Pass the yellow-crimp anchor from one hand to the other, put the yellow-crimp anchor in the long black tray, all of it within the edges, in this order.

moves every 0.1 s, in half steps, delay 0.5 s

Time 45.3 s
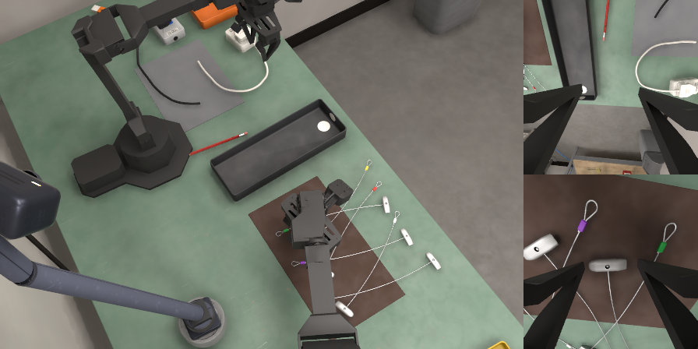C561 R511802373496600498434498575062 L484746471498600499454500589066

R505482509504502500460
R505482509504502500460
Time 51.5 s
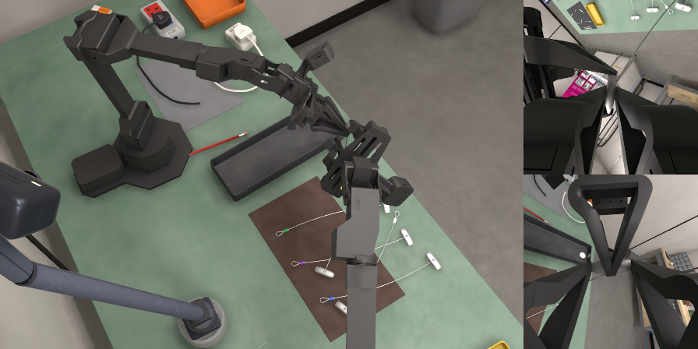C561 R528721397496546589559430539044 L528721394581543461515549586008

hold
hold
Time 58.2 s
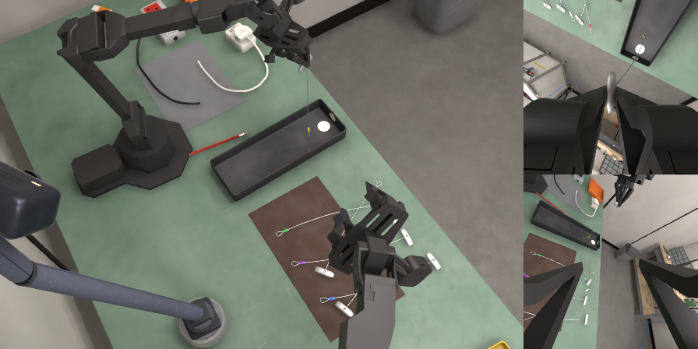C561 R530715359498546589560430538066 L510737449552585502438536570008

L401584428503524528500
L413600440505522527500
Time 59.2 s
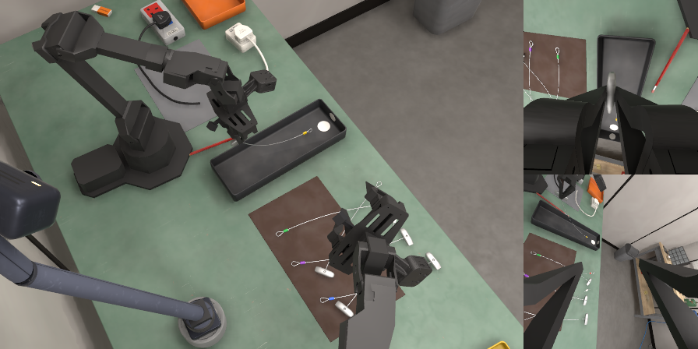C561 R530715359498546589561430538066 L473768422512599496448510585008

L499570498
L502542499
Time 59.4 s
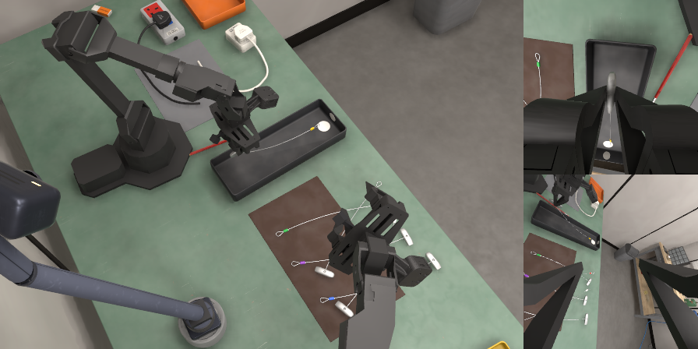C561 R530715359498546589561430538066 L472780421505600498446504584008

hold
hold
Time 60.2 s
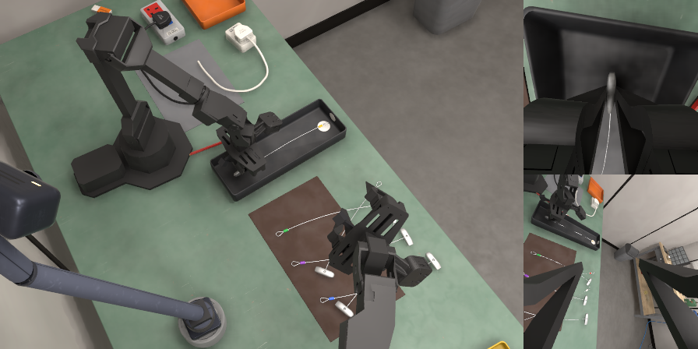C561 R530715359498546589561430538066 L472802422500600500445500583008

hold
L501492497499500498500
hold
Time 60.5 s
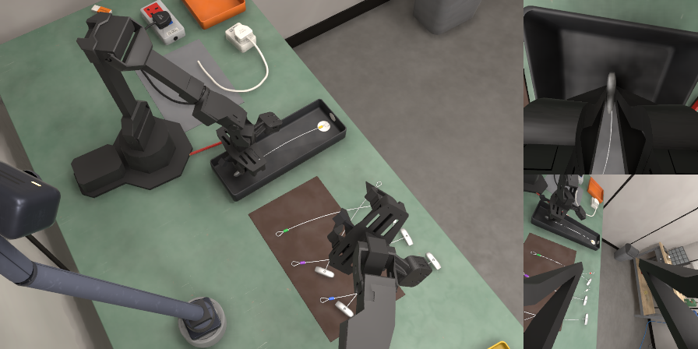C561 R530715359498546589561430538066 L472803422500600500445500583008

L503488496
L506468494
L511440494499500494500
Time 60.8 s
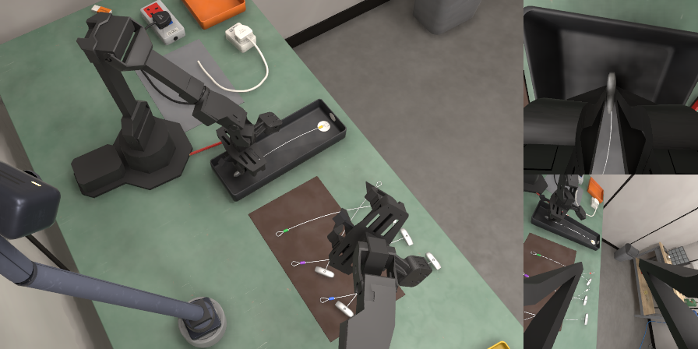C561 R530715359498546589561430538066 L472803422500600500445499583009

L516396492497500490500
L516360492497500490529
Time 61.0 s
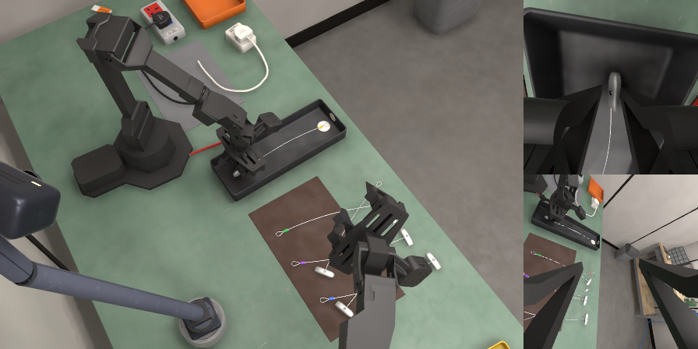C561 R530715359499546589561430538066 L472803422499600501445499583021

L504340495
L492340498496502493540
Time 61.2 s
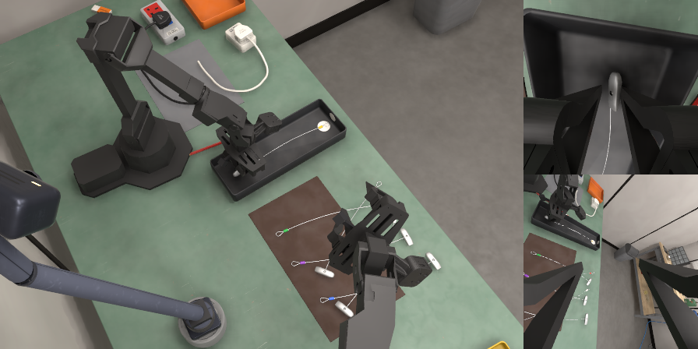C561 R530715359499546589561430538066 L471803422499600501445499583021

R504470491 L487362500497502495540
L487390500497502495540
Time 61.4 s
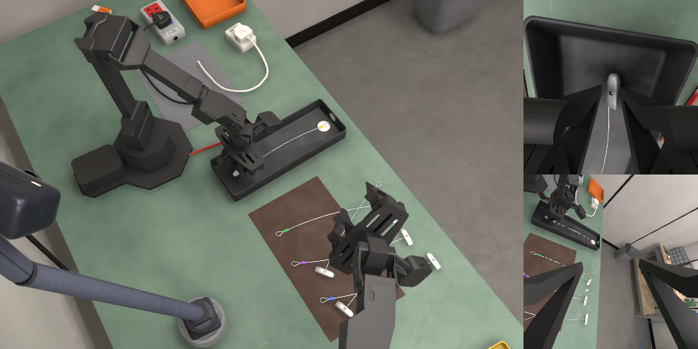C561 R530715359499546589561430538066 L471800422498600501445498583021

L493426499499502494540
L499454498499502494536
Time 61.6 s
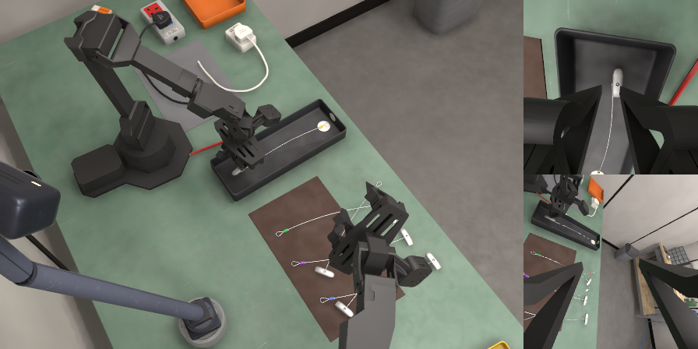C561 R530715359499546589561430538066 L472792422500600501445499583021

hold
hold
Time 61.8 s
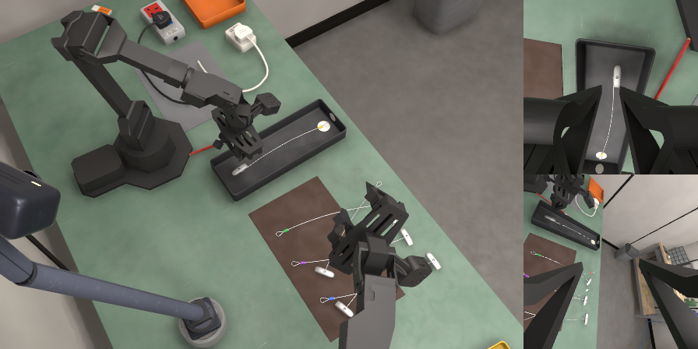C561 R530715359499546589561430538066 L471780422500600500444500583021

hold
hold
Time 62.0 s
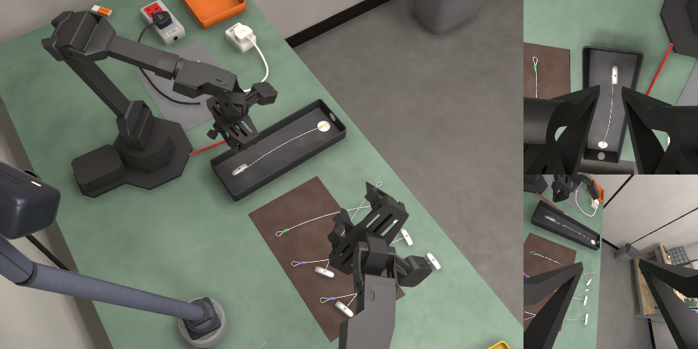C561 R530715359499546589561430538066 L469771423500600500445500583030

hold
hold
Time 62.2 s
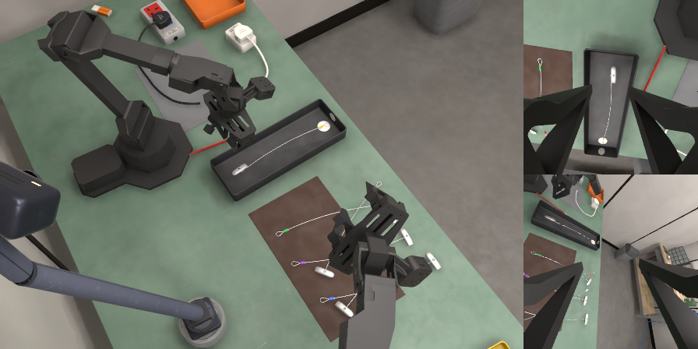C561 R530715359499546589561430538066 L468768423500600500445500583048

hold
hold
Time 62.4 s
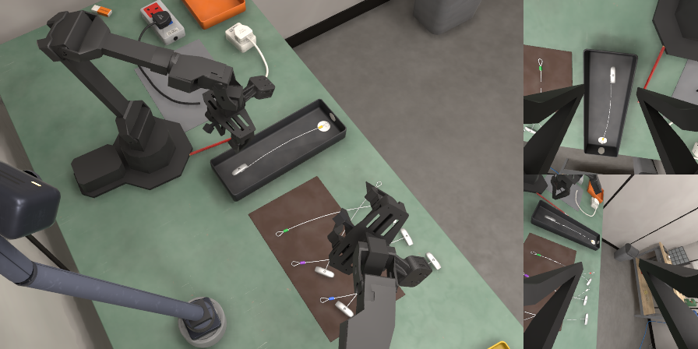C561 R530715359499546589561430538066 L468768423500600500445499583066

hold
hold
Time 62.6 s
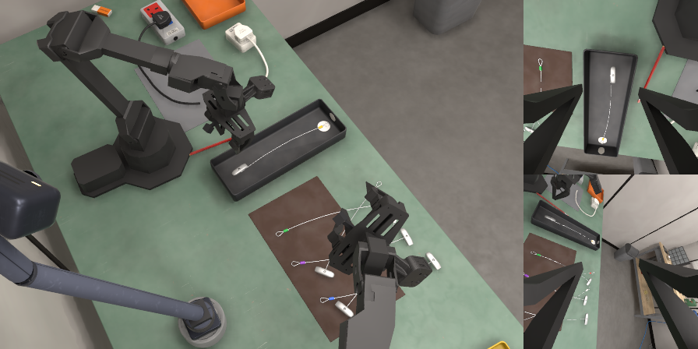C561 R530715359499546589561430538066 L468768423500600500445499583066

hold
hold
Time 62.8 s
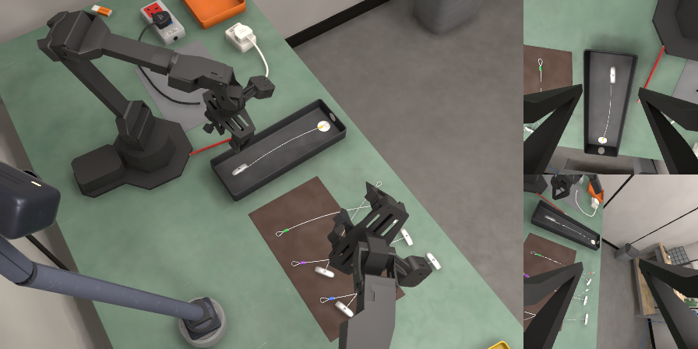C561 R530715359499546589561430538066 L468768423500600500445499583066

hold
hold
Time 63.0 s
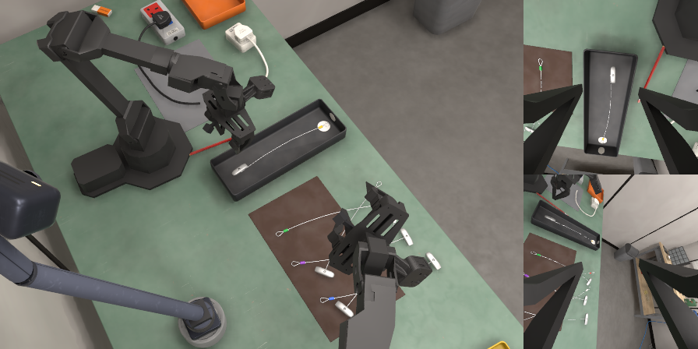C561 R530715359499546589561430538066 L468768423500600500445499583066

hold
hold
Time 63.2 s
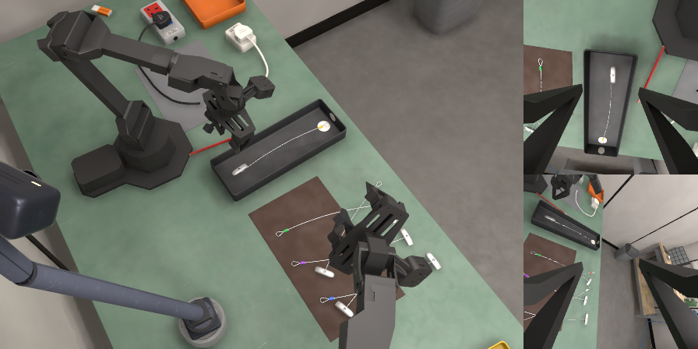C561 R530715359499546589561430538066 L468767423500600500445499583066

done
